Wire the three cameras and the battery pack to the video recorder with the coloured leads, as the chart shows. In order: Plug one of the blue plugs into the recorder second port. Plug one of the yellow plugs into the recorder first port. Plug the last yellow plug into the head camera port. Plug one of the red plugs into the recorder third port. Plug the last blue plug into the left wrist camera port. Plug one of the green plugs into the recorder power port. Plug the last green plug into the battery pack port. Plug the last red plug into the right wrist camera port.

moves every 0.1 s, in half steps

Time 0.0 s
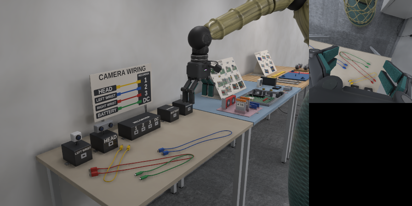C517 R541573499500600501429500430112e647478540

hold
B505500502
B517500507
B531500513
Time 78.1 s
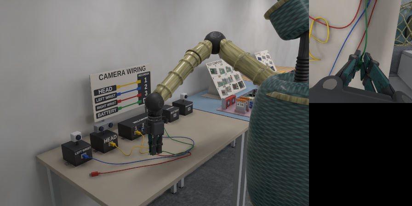C517 R499641534499600500546500411012e581527601

R547462618501532498500e600478556
R548468620501532498500e601484555
R550476621502532499500e600490550
R547484624502534499500e599496546
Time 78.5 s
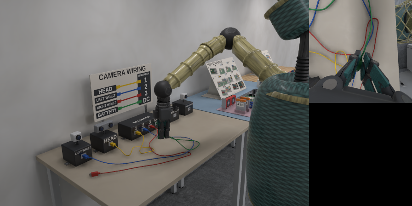C517 R508635556499600499527500404012e603524613

R547490624501534498500e595500540
R547496624500534500500e591506537
R549504623502534501500e588512534
R549510623502534499500e583516531
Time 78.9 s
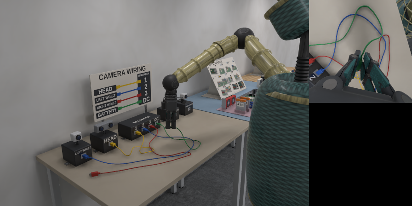C517 R519633582499600499502499400012e624526622

R549514623502534499500e578516527
R548516622501532498500e574520526
R548516622500532500500e570524523
R549514625502534501500e567524520
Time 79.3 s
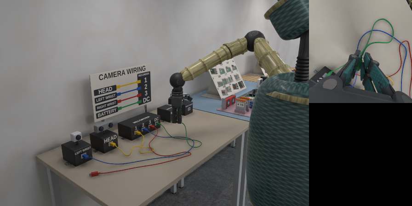C517 R531637611499600499475499403012e641531627

R549514625502534499500e564524517
R549516623502534499500e556524514
R548518622502534499500e550526513
R543518623502532499500e540526512
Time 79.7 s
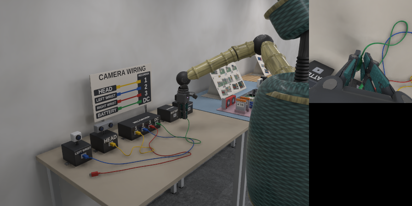C517 R542640637499600500452499413012e654536631

R539522624502532501500e528526510
R526530618502528501500e509526511
R511534603502524499500e488528511
R493534573502514499500
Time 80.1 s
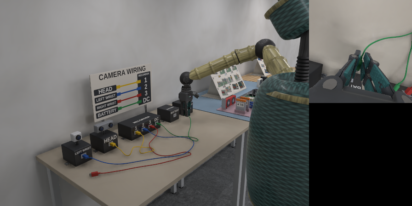C517 R549646662499600500434499425012e656543633

R481530542502506501500
R482518520
R487506509
R493502504
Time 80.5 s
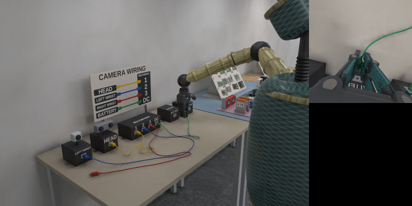C517 R546650668499600500432499427012e651545634

hold
R498500499
hold
hold
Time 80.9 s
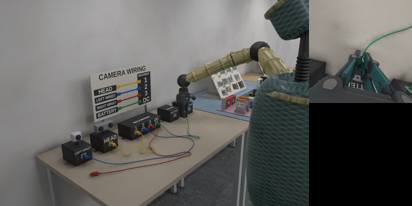C517 R546651669499600500432499426012e651545634

R485500500
R474502503
R472502504
R479502506
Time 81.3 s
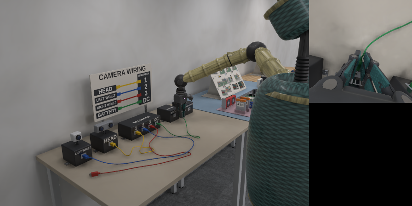C517 R541651670499600500432500426012e646545634

R488500507
R489498509
R486498511
R484498512e487508502
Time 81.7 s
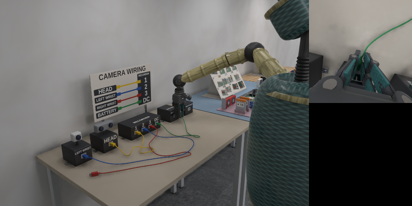C517 R539651672500600500432500427012e643546634

R484498512e491508502
R484498512e487504500
Re492502500
R490498507
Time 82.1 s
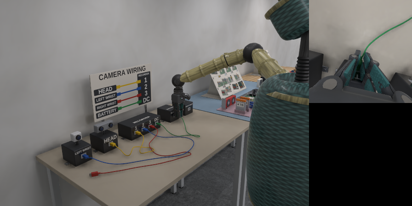C517 R538651673500600500432500426012e641547634

hold
hold
R496498501
R501498496
hold
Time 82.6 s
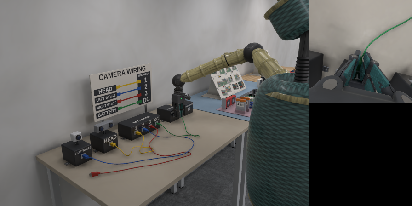C517 R538651673499600500432500427012e642547634

hold
R499496496500500500514
hold
hold
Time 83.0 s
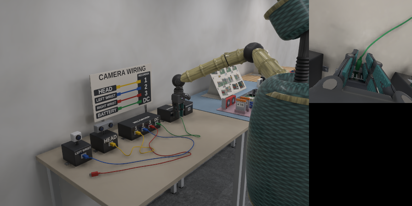C517 R538651673499600500432500427026e642546634

R501500498
R501498498
R503486497
R505472491
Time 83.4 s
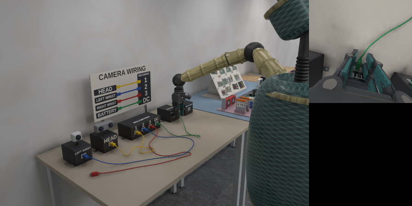C517 R539649672499600500432500427026e643546634

R501460469502496501500
R491458445500492500500e510476493
R465470419501488498500e486480492
R441486402501484498500e456478487
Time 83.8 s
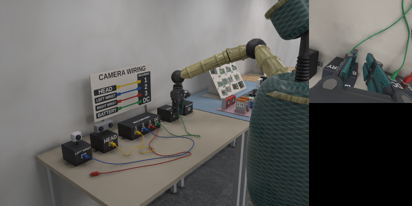C517 R534642659499600501437500422026e644541632

R427498393499482498500e438480484
R424500390498480499500e432486484
R426500391500480500500e428486481
R425498393500482500500e427486479
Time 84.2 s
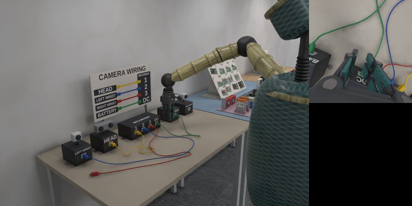C517 R517642636500600501449501414026e629537629

R423498392498482501500e424490476
R424500390498480501500e421492473
R426500391500480500500e419494470
R427500393500482500510e418496466
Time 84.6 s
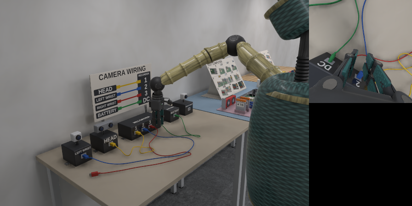C517 R503642616500600501461501408026e611535623

R425500393498482501500e419498464
R426500391498480501500e418502461
R425498393499480502500e417504457
R425500393500480500500e416508452
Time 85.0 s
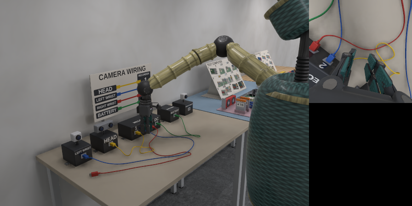C517 R486642593500600500474500403036e593535614

R425500393500482500500e415508448
R425500393499482502500e418510447
R426500391499480502500e419514443
R427500393500480500500e420518439
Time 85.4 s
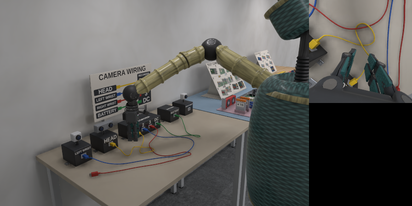C517 R467642567500600500490500400036e574537602

R425500393500482500500e421522435
R425500393499482502500e424522432
R425500393499480502500e426524426
R425500393499480502500e427528422
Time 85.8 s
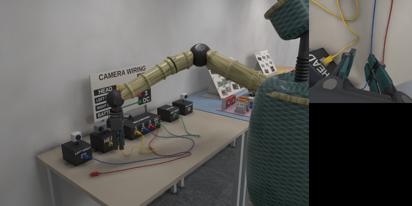C517 R451642544500600500505500400036e557542587

R426502391499482502500e430532419
R427502395499482502500e433534416
R429510400499482502500e436540412
R437522411499484502500e441544416
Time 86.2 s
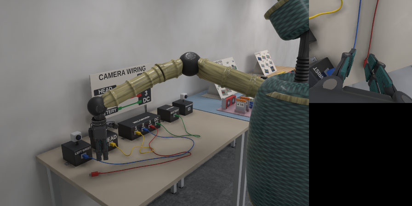C517 R435644522501600500518500402036e542550569

R459534440499490502500e462538445
R483536474e478528475
R495526494499498502500e493518496
R498510501e498508501
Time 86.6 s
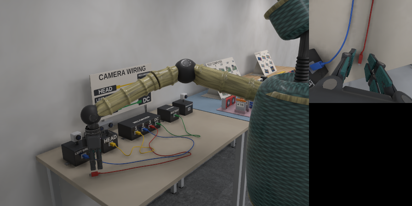C517 R430650517500600500522500402036e536557561

R500502500e499502502
hold
hold
R499500502
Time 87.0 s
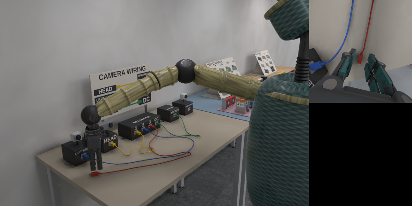C517 R430650516500600500522500402036e536557561

hold
hold
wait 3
R500508506488496497485
R499516512475494493500
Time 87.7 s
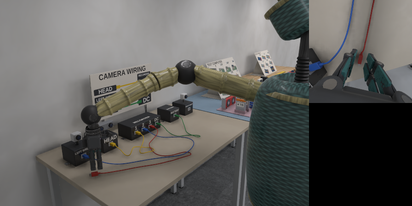C517 R430651517502600494523494403022e536559562

R497522516467492492500
R498520514465492492500
R500518508469492491500
R498518506475494493500
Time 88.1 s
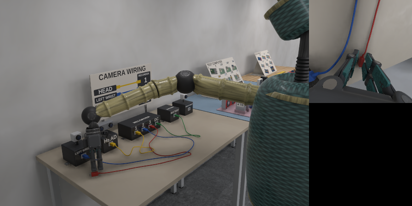C517 R430655520508596474527472408021e537572570

R499520504481498494500
R499518502487500496500
R504510493
R506508485e499506502
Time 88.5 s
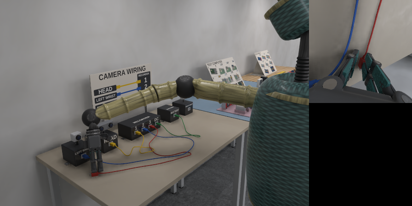C517 R430658519511592463527462412021e537579571

R509508478508500500500e497494495
R508512479516500503500
R507514483523500507500
R505512489525500507496
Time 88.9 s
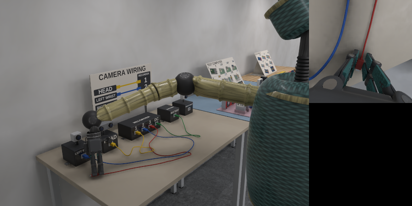C517 R431660516507596474528473408021e536575570

R505506491527500508500
R503504490529500508500
R502504492531500509500
R502504494529500508500
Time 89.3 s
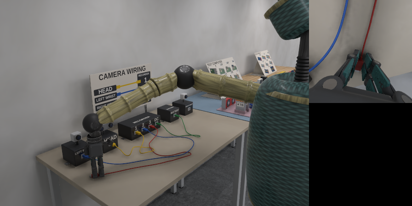C517 R432660514502600492529492405019e535565564

R501502496517500505500e495478476
hold
R502500501502500501500
R500500500500500500491
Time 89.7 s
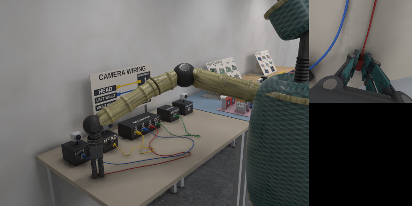C517 R432660514500600500530500404018e534562560

R501500498500500500482
hold
hold
hold
hold
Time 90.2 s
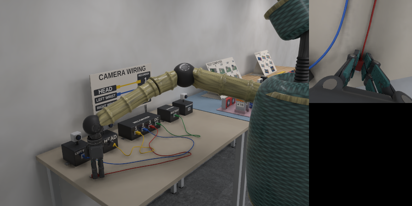C517 R432660514500600500530500404017e534562560

R508472509
R519444522500504500500e521460527
R540432549500508500500e541444554
R562442574500512500500e555442576
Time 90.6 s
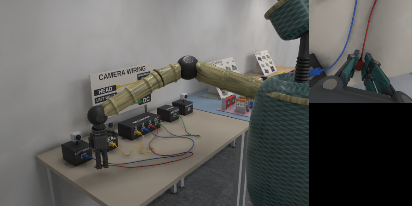C517 R436651519499600501527501404017e539554566

R571452592498514499500
R576460597499516498500
R578466598501516498500e576452581
R580468598501516498500e581458580
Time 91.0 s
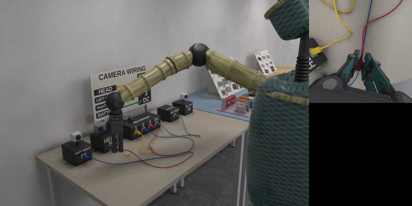C517 R455642541499600500514501401017e555541584

R581470601499516498500e584460577
R580470603499518498500e586464571
R579474600501516498500e587468565
R579476600501516498500e590472562
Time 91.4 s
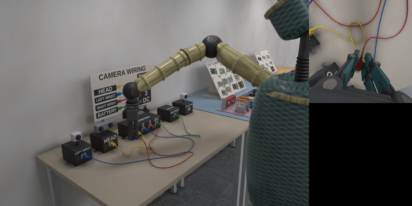C517 R472636562499600500502500400017e574533600

R580480603501516498500e593478561
R582486603501518498500e594482557
R582492603501518498500e595486553
R581494601501516498500e594492550
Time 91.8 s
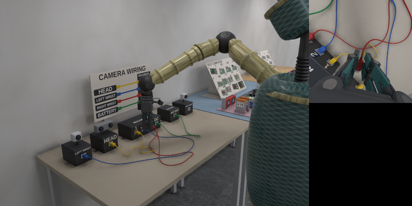C517 R488633581499600500491500400017e595529612

R582500603501516498500e595498547
R582504603500518500500e594500542
R580508603500518500500e593506540
R579508600502516499500e589510537
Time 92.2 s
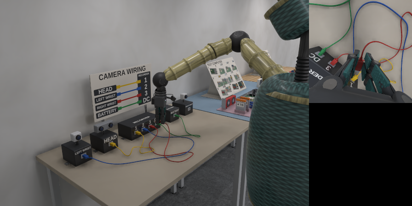C517 R508634605498600500477499403017e616529621

R581510601502516499500e589514532
R581510601501516498500e590514528
R581508601501516498500e588516526
R581508601500518500500e587520523
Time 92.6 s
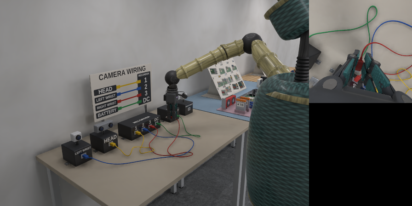C517 R524636624499600500467500406017e635533628

R579510600502518501500e584520518
R579510600502516499500e579520515
R581508601501516498500e578522512
R581510601501516498500e576524510
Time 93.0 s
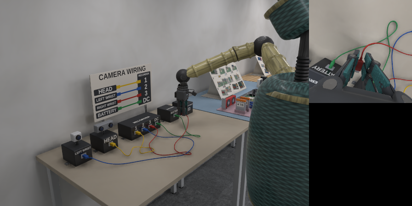C517 R544638648499600500454499411017e654538631

R581510601502516501500e571528508
R579508600502516501500e567526505
R580508598502518499500e562526503
R579508600502518499500e555528504
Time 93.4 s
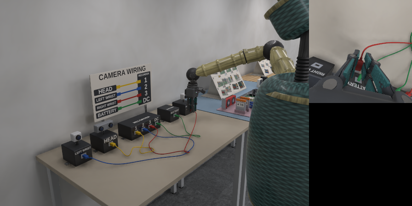C517 R560640667498600501444499417017e669544633

R576512604502516499500e545526503
R570516604500516500500e532526503
R556524600500514500500e513526506
R538530592502512499500e491524510
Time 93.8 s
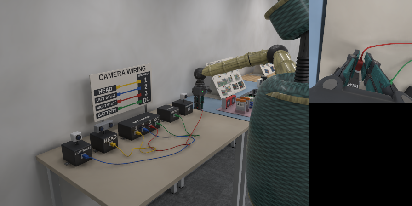C517 R576645692498600500434499425017e676550634

R509532567
R486528540
R480516517
R486506506502502501500
